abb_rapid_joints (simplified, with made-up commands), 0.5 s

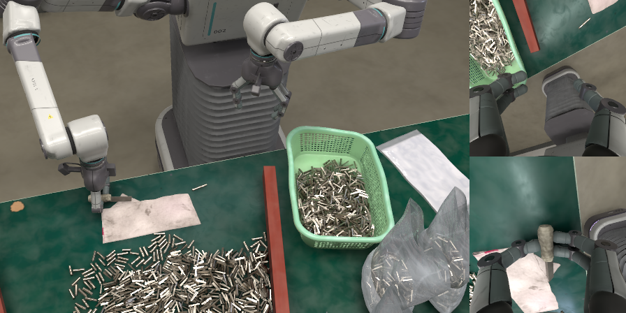R joints -4 115 3 98 -70 64 23, 553 -479 1, 0 -1 -100, -97 23 0, 14, tips 0 -18 129, 12 14 130, -12 14 129. L joints 126 9 -84 81 -78 100 -48, 531 -83 204, 3 1 -100, -54 -84 -2, 73, tips 0 50 145, 12 -40 142, -12 -40 142. Torso joints 89. Camera 1475 -463 1215, -61 21 -76, 28 96 5
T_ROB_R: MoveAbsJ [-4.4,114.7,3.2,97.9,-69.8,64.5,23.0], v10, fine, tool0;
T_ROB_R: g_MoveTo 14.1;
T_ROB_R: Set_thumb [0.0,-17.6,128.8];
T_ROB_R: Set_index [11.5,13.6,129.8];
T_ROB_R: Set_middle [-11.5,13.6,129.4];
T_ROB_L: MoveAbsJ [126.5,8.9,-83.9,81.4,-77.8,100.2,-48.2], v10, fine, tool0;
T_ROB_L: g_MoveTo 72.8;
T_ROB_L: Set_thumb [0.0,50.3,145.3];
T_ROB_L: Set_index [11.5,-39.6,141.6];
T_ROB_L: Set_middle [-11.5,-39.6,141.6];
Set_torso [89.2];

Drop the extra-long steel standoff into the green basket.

T_ROB_R: MoveAbsJ [5.3,113.9,2.1,94.6,-67.9,74.4,11.4], v150, fine, tool0;
T_ROB_R: g_MoveTo 0.4;
T_ROB_R: Set_thumb [0.0,-9.0,124.5];
T_ROB_R: Set_index [11.5,6.0,126.6];
T_ROB_R: Set_middle [-11.5,7.0,126.5];
T_ROB_L: MoveAbsJ [123.0,-3.4,-85.9,67.4,-82.8,95.2,-71.1], v200, fine, tool0;
T_ROB_L: g_MoveTo 35.2;
T_ROB_L: Set_thumb [0.0,30.9,129.9];
T_ROB_L: Set_index [11.5,-18.4,130.8];
T_ROB_L: Set_middle [-11.5,-18.4,130.8];
